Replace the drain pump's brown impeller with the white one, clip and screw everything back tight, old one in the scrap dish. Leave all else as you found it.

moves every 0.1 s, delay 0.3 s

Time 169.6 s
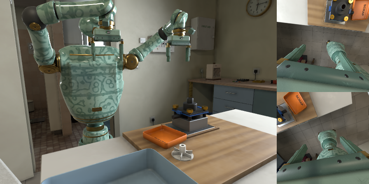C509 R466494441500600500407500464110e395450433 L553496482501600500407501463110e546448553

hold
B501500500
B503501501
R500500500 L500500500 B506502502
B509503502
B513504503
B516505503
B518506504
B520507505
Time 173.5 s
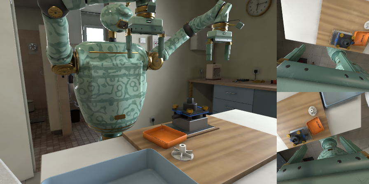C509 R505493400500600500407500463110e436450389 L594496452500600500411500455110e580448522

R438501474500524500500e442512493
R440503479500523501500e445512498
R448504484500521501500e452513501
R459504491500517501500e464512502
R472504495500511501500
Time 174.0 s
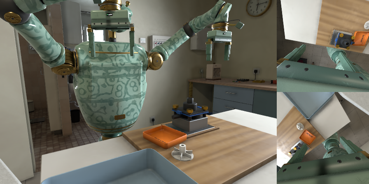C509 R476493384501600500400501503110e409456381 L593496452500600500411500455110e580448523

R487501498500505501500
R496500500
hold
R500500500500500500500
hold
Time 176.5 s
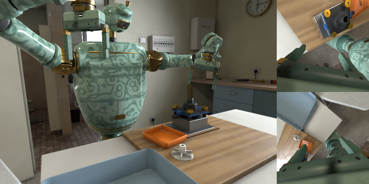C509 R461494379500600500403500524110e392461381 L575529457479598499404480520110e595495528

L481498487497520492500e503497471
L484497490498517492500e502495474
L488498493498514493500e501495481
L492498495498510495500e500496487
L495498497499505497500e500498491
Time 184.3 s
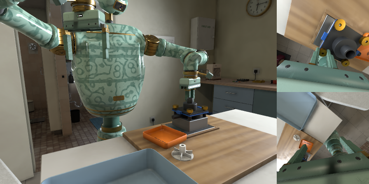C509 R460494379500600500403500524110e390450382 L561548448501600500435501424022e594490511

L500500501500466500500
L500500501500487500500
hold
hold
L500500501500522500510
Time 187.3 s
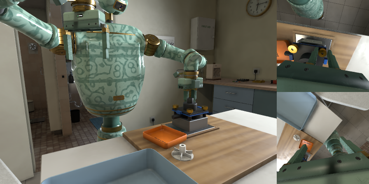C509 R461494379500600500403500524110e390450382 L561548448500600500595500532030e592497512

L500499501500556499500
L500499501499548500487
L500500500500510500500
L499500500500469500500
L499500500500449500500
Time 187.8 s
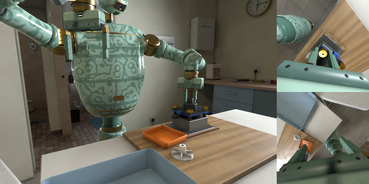C509 R461494379500600500403500524110e390450382 L561548448500600500577500437030e591500513

L499500500500445501493
L500500500500444501504e501497500
L500500500500443501500
L500500500500443500500
L501500499500444500500
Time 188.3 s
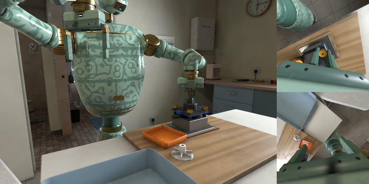C509 R461494379500600500403500524110e390450382 L561548448500600500599500483022e591498513

L501500500500444501500
L501500500500444501500
L502500500500444500500
L502500500500444500500
L502500500500444500500
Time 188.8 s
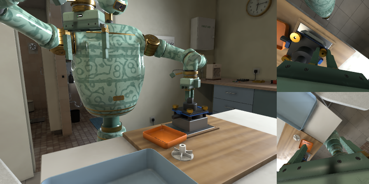C509 R460494379500600500403500524110e390450382 L561548448500600500557500582023e592496512

L502500501500444500500
L502500501500444500500
L502500501500445500500
L502500502500445500500
L502500502500444501500
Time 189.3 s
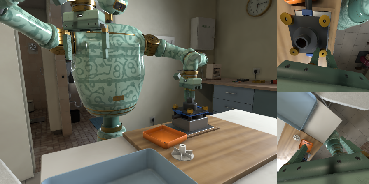C509 R460494379500600500403500524110e390450382 L561548447500600500468500595023e593494512

L501500502500443501500
L501500502500444500500
L501500503500444500500
L500500503500445500500
L500499503500445501500
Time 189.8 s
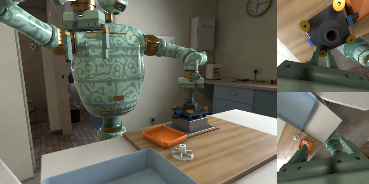C509 R460494379500600500403500524110e390450382 L561548447500600500401500513023e594491511

L500499503500444501500
L499499502500445501500
L499499502500445501500
L499499502500444501500
L498499502500448501500
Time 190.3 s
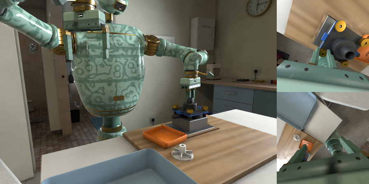C509 R461494379500600500403500524110e390450382 L561548447501600500437500422023e594490511

L498499501500468501500
L498499501500487501500
hold
hold
L498499501500523501510
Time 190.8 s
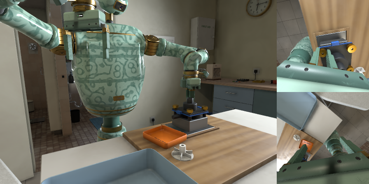C509 R461494379500600500403500524110e390450382 L561548448501600500512500401022e594488511

L498499501500546501508
L499499501500556501500
L500500500500556500500e498507502
L500501500500555500500
L500500500500557500500
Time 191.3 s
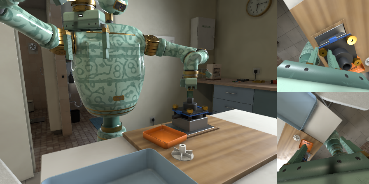C509 R461494379500600500403500524110e390450382 L561548448500600500471500404030e594488511

L500499501500557500500
L500499500500556499500
L500500501500555499500
L499500500500556500500
L500500500500555500500
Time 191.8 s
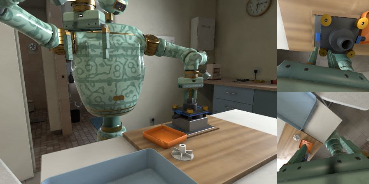C509 R461494379500600500403500524110e390450382 L561548448500600500403500475030e594491512

L500500500500555500500
L500499501500556499500
L500500501500556499500
L500500500500555500500
L500500500500556500500
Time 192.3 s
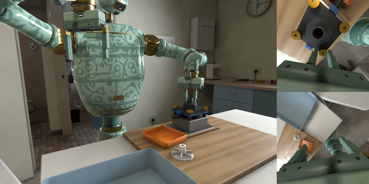C509 R461494379500600500403500524110e390450382 L561548448500600500429500570030e593493512

L500499501500556500500
L499499501500556500500
L499500500499556500500
L500500500499556500500
L500500501500556499500e498508501
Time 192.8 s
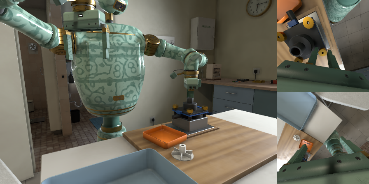C509 R461494379500600500403500524110e390450382 L561548448500600500522500598030e593494512

L500499501500556499500
L500500500500555500500
L500500500500556500500
L500500500500556500500
L500500501500556500500
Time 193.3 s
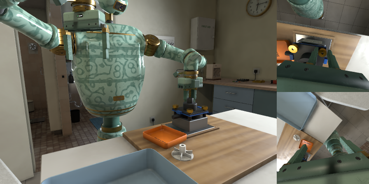C509 R461494379500600500403500524110e390450382 L561548448500600500595500531030e592497513

L500500501500556500500
L500499501499548500487
L500499500499511500500
L500499500500469500500
L500499500500448500500e501498499
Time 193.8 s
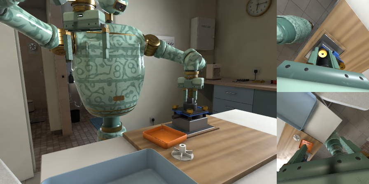C509 R461494379500600500403500524110e390450382 L561548448500600500577500436028e591500513

L500499500500444500493
L500499500500445500504
L500499500500444500500
L501499500500444500500
L501499500500445501500
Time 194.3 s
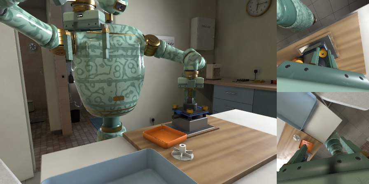C509 R461494379500600500403500524110e390450382 L561548448500600500600500493022e591499513

L501499500500445501500
L502499500500444500500
L502499500500444500500
L502499500500445500500
L502499500500444500500
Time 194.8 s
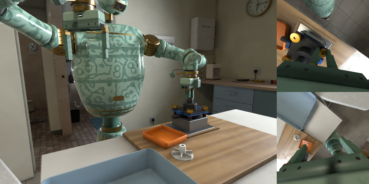C509 R460494379500600500403500524110e390450382 L561548448500600500558500582023e592496512

L502499501500444500500
L502499501500444500500
L502499501500445500500
L502499502500445501500
L502499502500444501500
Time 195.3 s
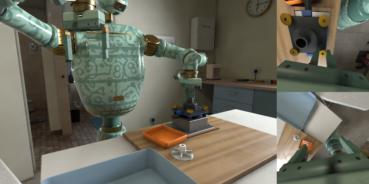C509 R460494379500600500403500524110e390450382 L561548447500600500460500592023e593494512

L502499502500444500500
L501499502501444500500
L501499502501444500500
L501499502500445501500
L500499502500444501500
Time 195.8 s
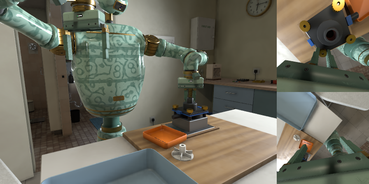C509 R460494379500600500403500524110e390450382 L561548447500600499401500514023e594491511

L500499502500444501500
L500499502500445501500
L499499502500445501500
L499499502500444501500
L499499501500448501500
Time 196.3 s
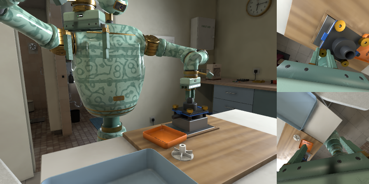C509 R461494379500600500403500524110e390450382 L561548447501600500436500423023e594489511

L499499501500466501500
hold
hold
hold
L499499501500523500510
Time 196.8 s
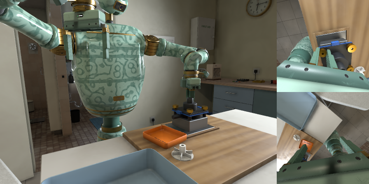C509 R461494379500600500403500524110e390450382 L561548448500600500511500401023e594488511

L499499501500545500508
L499499501500555500500
L500499500500555500500e498506501
L500500500500556500500
L500500500500556500500
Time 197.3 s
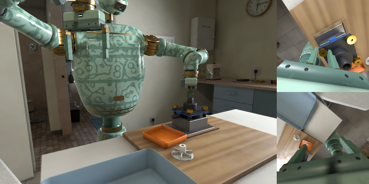C509 R461494379500600500403500524110e390450382 L561548448500600500479500402030e594488511

L500500500500556500500
L500500500500556500500
L500500500500555499500
L500500501500556499500
L499499501500556500500
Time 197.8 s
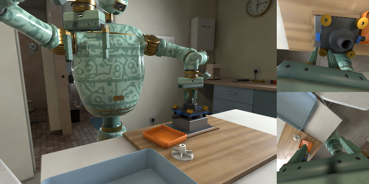C509 R461494379500600500403500524110e390450382 L561548448500600500403500475031e594491512

L499499500500555500500
L500500500499555500500
L500500501499555500500
L500499501500556499500
L500499500500556499500
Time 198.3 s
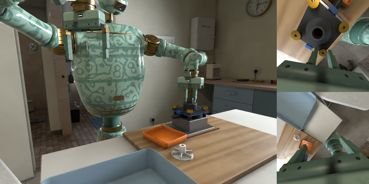C509 R461494379500600500403500524110e390450382 L561548448500600500428500570031e593492512

L500500500500556499500
L500500501500555500500
L500500501500556500500
L500500500500556500500e498508501
L500500500499555499500
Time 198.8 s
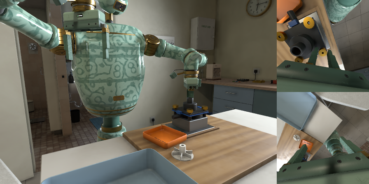C509 R461494379500600500403500524110e390450382 L561548448500600500522500598031e593494512

L500500501499555499500
L500499501500555500500
L499499500500555500500
L500500500500556500500
L500500500500555500500
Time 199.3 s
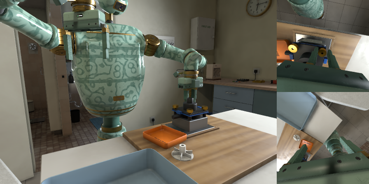C509 R461494379500600500403500524110e390450382 L561548448500600500595500532031e592497513

L500500501500556500500
L500500501499548500487
L499499500499510500500e498504501
L499499500500470500500
L499499500500449500500
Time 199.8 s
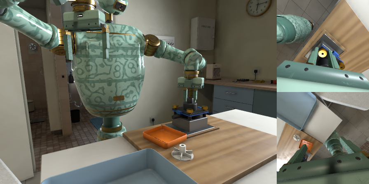C509 R461494379500600500403500524110e390450382 L561548448500600500578500437028e591499513

L500499500500444500493
L500499500500443500504
L500499500500444500500
L501499499500445501500
L501499499500445501500
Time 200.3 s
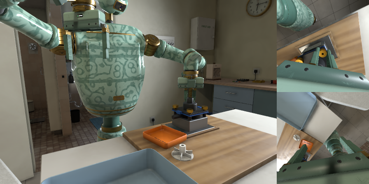C509 R461494379500600500403500524110e390450382 L561548448500600500600500495022e591499513

L501499499500444500500
L502499500500445500500
L502499500500444500500
L502499500500444500500
L502499500500444500500
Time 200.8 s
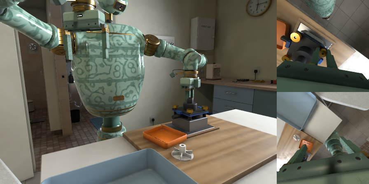C509 R460494379500600500403500524110e390450382 L561548448500600500557500582023e592496512

L502499501500445501500
L502499501500443501500
L502499501500444500500
L502499502501444500500
L502499502501445500500
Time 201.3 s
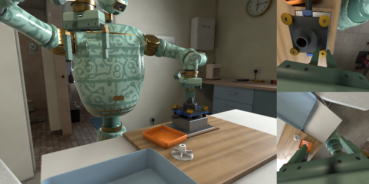C509 R460494379500600500403500524110e390450382 L561548447500600499460500592023e593493512

L502499502501445500500
L501499502500444501500
L501499502500444501500
L501499503501444501500
L500499503501444501500
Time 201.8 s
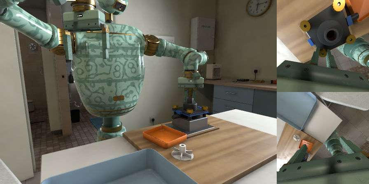C509 R460494379500600500403500524110e390450382 L561548447500600500403500523023e594491511

L500499502500445501500
L499499502500445501500
L499499502500444501500
L499499502500444501500
L499499501500448501500
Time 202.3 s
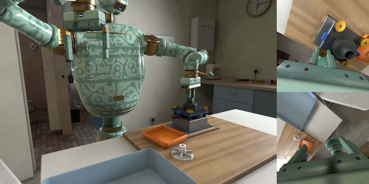C509 R461494379500600500403500524110e390450382 L561548447501600500437500422023e594489511

L499499501500466501500
hold
hold
hold
L499499500499523501510e498505501
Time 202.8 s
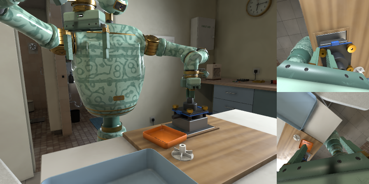C509 R461494379500600500403500524110e390450382 L561548448500600500513500401023e594488511

L499499500499545500508
L499499501500555500500
L500499501500556500500
L500500500500555500500
L500500500500555499500
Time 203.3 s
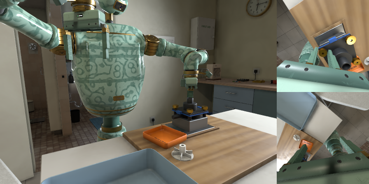C509 R461494379500600500403500524110e390450382 L561548448500600499471499404030e594489511

L500500500500555499500
L500500501500556500500
L500499501500555500500
L500499501500555499500
L499500500500555499500
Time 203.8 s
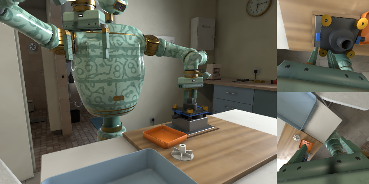C509 R461494379500600500403500524110e390450382 L561548448500600500403500475031e594491512

L499500500500556500500
L500500500500556500500
L500500500499555500500
L500500501499555499500
L500499501500556499500
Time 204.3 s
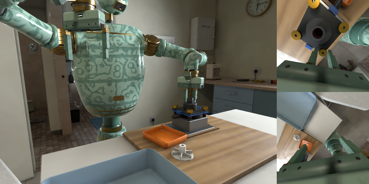C509 R461494379500600500403500524110e390450382 L561548448500600500422500562031e593492512

L500499500500556499500
L500500500500555500500
L500500501500555500500
L500500501499556500500
L500499500499555500500e497508502
